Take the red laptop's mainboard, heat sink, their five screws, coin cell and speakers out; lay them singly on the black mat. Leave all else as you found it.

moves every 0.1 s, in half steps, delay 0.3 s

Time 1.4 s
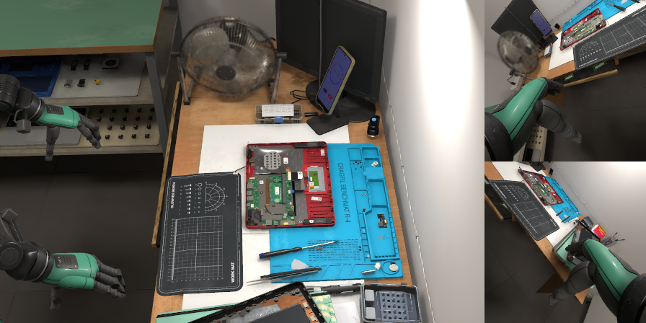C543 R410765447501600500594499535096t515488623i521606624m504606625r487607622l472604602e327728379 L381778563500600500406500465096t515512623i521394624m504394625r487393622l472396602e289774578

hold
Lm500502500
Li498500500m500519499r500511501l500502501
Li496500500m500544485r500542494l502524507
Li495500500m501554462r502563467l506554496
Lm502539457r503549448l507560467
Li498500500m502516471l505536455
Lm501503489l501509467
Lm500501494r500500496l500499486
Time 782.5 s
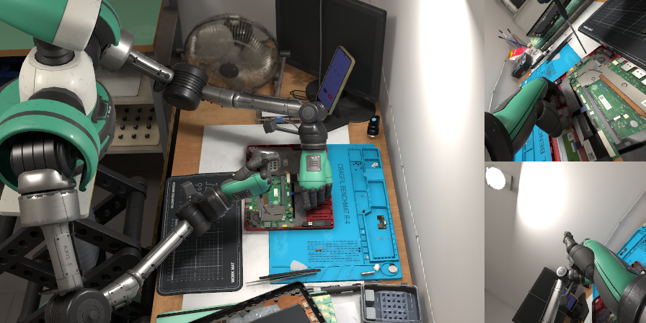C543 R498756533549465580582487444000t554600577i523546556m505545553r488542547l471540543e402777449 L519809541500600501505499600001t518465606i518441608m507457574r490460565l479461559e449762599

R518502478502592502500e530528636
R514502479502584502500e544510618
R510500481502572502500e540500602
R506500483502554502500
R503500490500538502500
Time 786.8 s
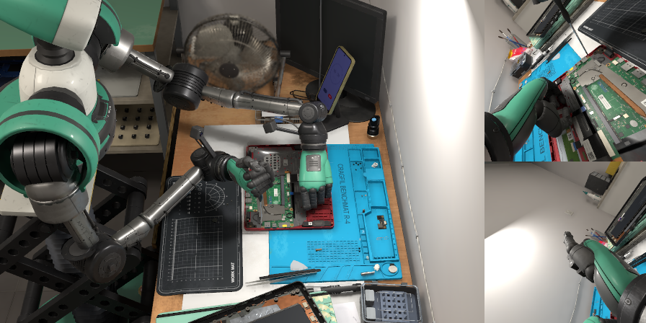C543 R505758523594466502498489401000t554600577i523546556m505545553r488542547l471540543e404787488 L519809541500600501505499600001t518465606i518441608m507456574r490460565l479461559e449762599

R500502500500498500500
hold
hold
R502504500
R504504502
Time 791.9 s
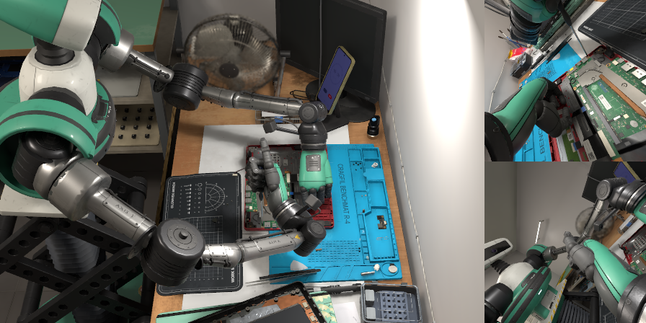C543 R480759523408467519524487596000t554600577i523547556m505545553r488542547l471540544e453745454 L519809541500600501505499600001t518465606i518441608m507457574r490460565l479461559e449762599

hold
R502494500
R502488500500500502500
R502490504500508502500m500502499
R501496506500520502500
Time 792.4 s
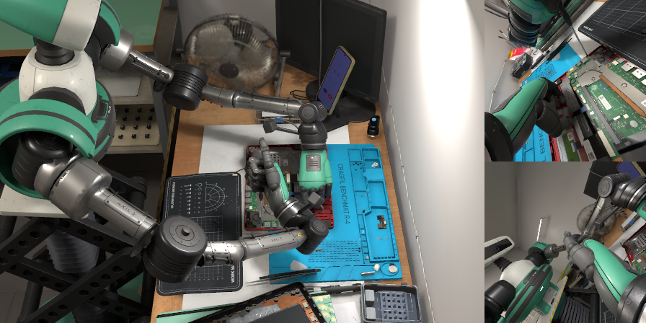C543 R479758523407467517523487597000t554600577i523546556m505545553r488542547l471540543e454744455 L519809541500600501505499600001t518465606i518441608m507457574r490460565l479461559e449762599

R501500510500536502500
R503500514500552500500
R508500519500570500500i501501499m500501499r500501501l500501502
R512498523500582502500
R516498520498588502500i500502499m500503499r500502499l500501500 Li499496503
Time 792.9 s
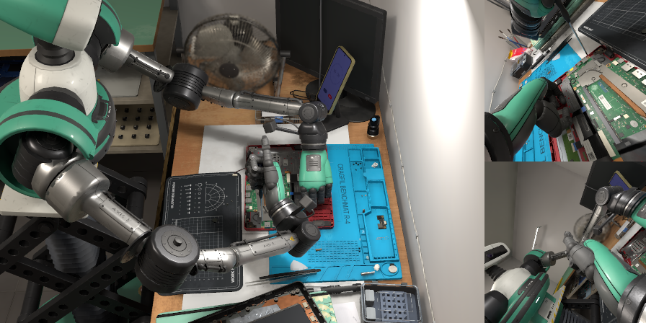C543 R480757526414466537544487589000t554600577i523546556m505545553r488542547l471540543e448744445 L519809541500600501505499600001t518465606i518441608m507457574r490460565l479461559e449762599

R520500520498592502500l500501498
R524500516500592502500
R525500514500592502500e420540480
R525500510498588504500
R525500508498584504500
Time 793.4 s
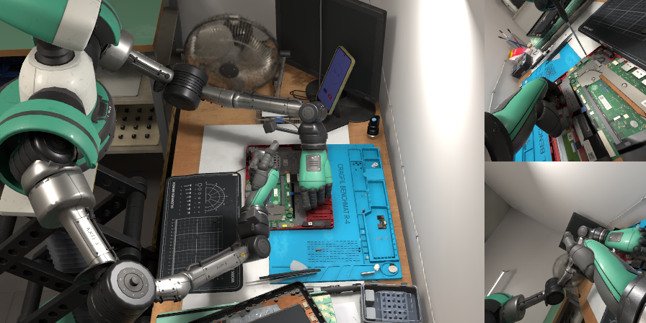C543 R486756533462465586593486535000t554600577i523546556m505545553r488542547l471540544e428747430 L519809541500600501505499600001t518465606i518441608m507457574r490460566l479461559e449762599

R524500502500582502500
R528500497502584502500e411612579
R529500491502586502500e422608604
R529502487502590504500e434598627
R528504481500594504500e450584644
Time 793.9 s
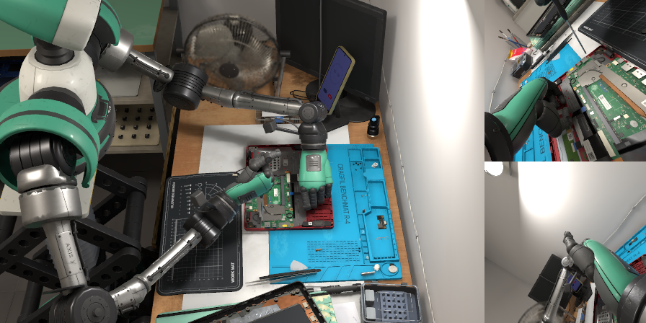C543 R494756534523466591595487472000t554600577i523546556m505545553r488542547l471540544e411762433 L519809541500600501505499600001t518465606i518441608m507457574r490460565l479461559e449762599

R526504479500594504500
R522502478500594504500e501546649
R518502478502592502500e543524624
R514502479502584502500e562508602 Li499495502
R510500479502572502500e554500593
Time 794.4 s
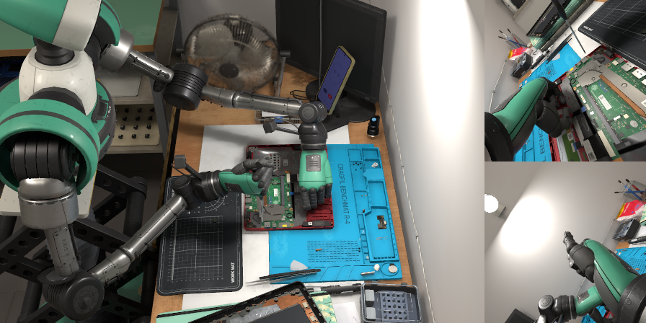C543 R503757528584466543541489410000t554600577i523546556m505545553r488542547l471540544e397786471 L519809541500600501505499600001t518465606i518441608m507457574r490460565l479461559e449762599

R504500483502556502500e534496579
R501500490500540502500
Li498496504
R502504500500500500500
R502504504502490500500
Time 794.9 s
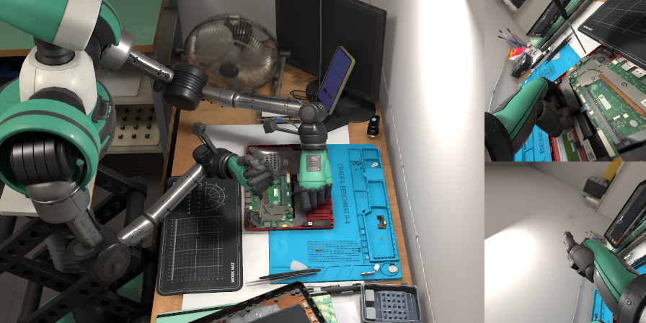C543 R505757522594467494490489401000t554600577i523546556m505545553r488542547l471540544e407787489 L519810541500600501505499600001t518465606i518440607m507456574r490460565l479461559e449762599

R500506504500486500500
R500504504500488500500 Li499497504
R500502502
hold
hold
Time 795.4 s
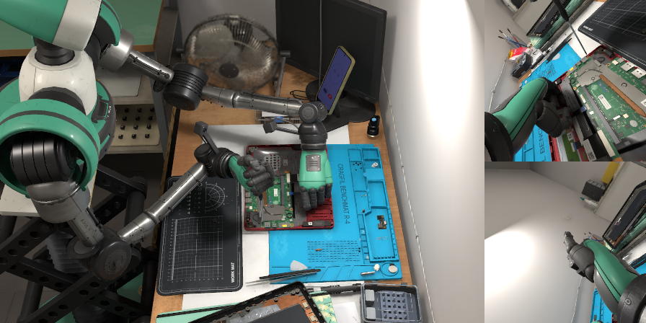C543 R505758522594467497493489401000t554600577i523546556m505545553r488542547l471540544e407787489 L519809541500600501505499600001t518465606i518441608m507457574r490460565l479461559e449762599

R500504500500498500500
R500506500500494500500
R500506502500492500500
R500504502500492500500
R500504502500494500500
R500504502500494500500
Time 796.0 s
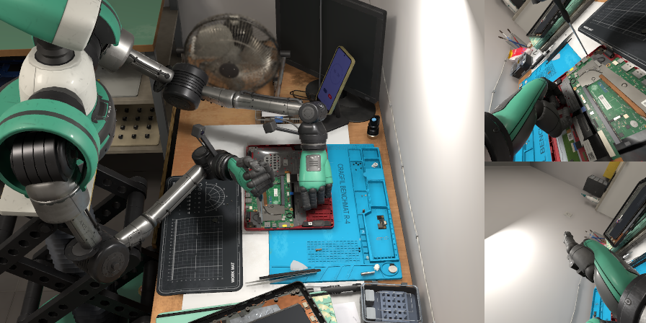C543 R505758523594467500496489401000t554600577i523546556m505545553r488542547l471540544e406787488 L519809541500600501505499600001t518465606i518441608m507457574r490460565l479461559e449762599

R502504502
R502504502500496500500
hold
hold
hold
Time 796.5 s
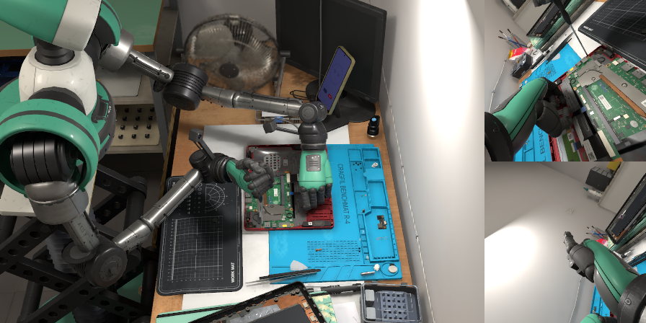C543 R505759523594466504501490401000t554600577i523546556m505545553r488542547l471540544e405787486 L519809541500600501505499600001t518465606i518441608m507457574r490460565l479461559e449762599

Li499496503
R502504500
R502504502500496500500
R502504504500488500500
R501504508500478500500
R497504510500468498500
R495504513500460498500
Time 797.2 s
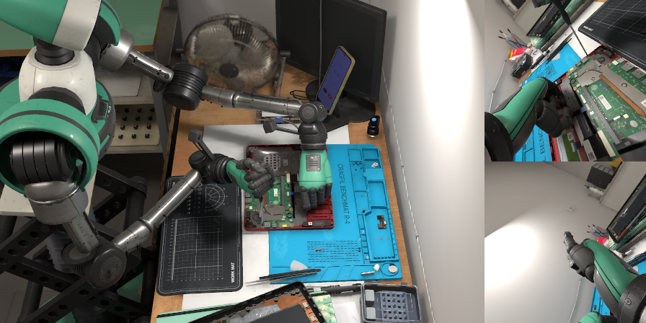C543 R505759524594467508505489401000t554600577i523546556m505545553r488542547l471540544e405787484 L519809541500600501505499600001t518465606i518441608m507457574r490460566l479461559e449762599

R495504511500458498500
R493504511500458500500
R493504511500458500500
R493504511500458498500 Li499496502
R491504511502458498500
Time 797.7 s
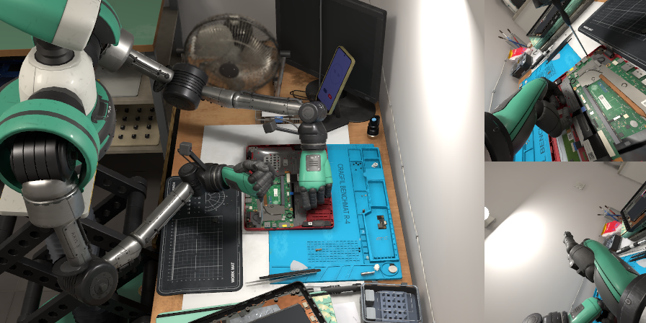C543 R504759528586467537536489407000t554600577i523546556m505545553r488542547l471540544e402785470 L519809541500600501505499600001t518465606i518441608m507457574r490460565l479461559e449762599

R491504511502456500500
R489506509500456500500
R489504507500458500500
R489504507500458500500
R489504507500458500500 Li499496503
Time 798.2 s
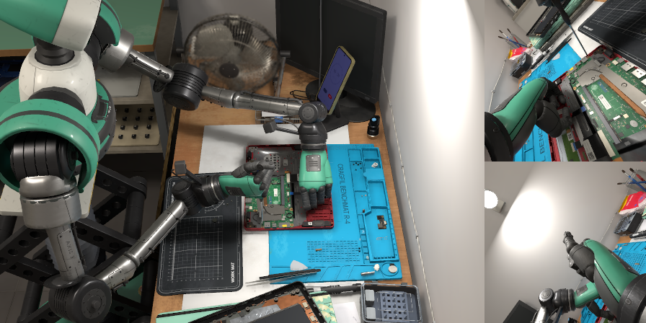C543 R501759532567466566567489426000t554600577i523546556m505545553r488542547l471540544e403779454 L519810541500600501505499600001t518465606i518441607m507457574r490460565l479461559e449762599

R488504505500458500500
R488504505502458500500
R488504503502458500500 Li499497504
R486504503500458500500
R486506501500458500500
